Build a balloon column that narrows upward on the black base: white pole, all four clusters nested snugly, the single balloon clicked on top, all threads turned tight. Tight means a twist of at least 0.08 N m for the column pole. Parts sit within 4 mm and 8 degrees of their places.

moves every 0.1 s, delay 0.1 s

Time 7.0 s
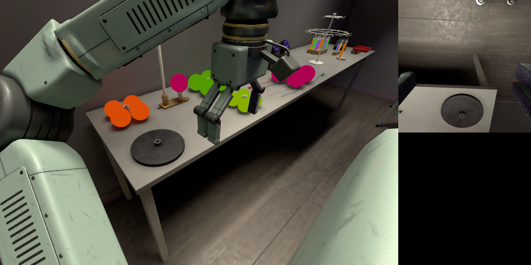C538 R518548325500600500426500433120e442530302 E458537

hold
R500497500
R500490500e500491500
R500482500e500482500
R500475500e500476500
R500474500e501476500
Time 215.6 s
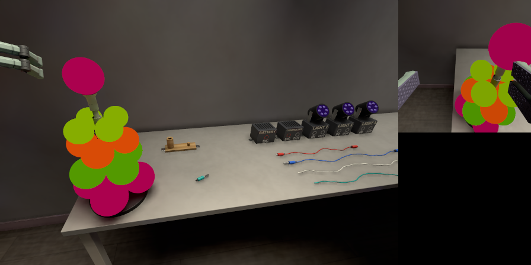C530 R400517351487550585599499515114e411561248 E491530

hold
hold
hold
hold
hold
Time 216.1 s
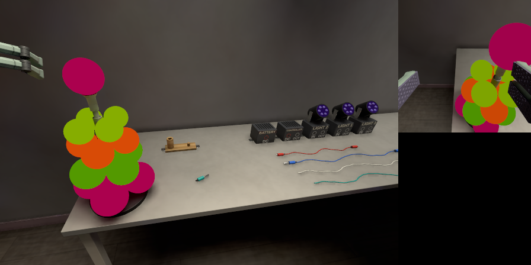C530 R400517351487550585599499516114e411561248 E491530

hold
hold
hold
hold
hold
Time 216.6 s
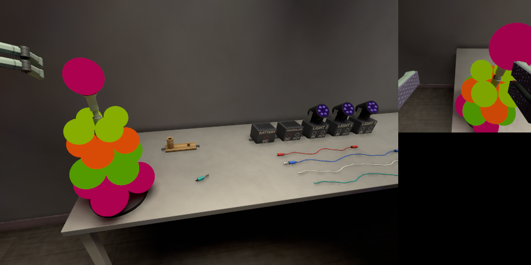C530 R400517351487551585599499516114e411561248 E491530

done
